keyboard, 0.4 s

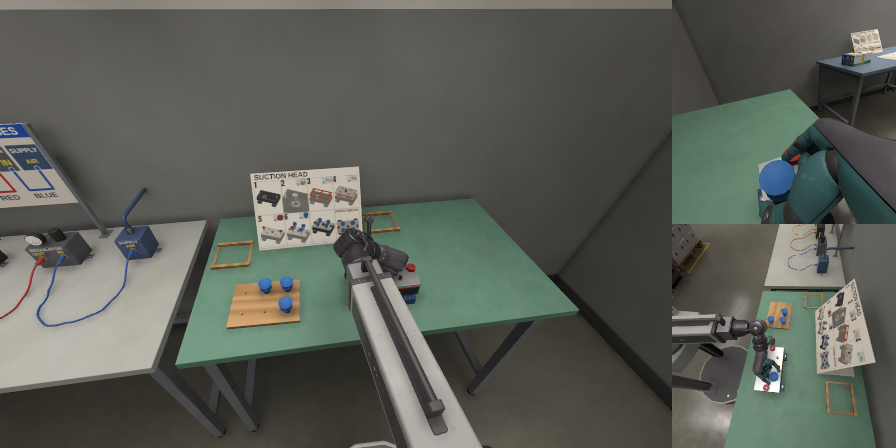R 197 640 610, 28 72 63, 89 4 -45, 31, tips 15 11 122, 15 79 123, 7 36 85, -8 31 77, -18 32 69. Base. Camera 1612, 0 63 77, 100 0 0

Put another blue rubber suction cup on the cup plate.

> r4 x2 thumb 0 3 0 middle 0 0 1
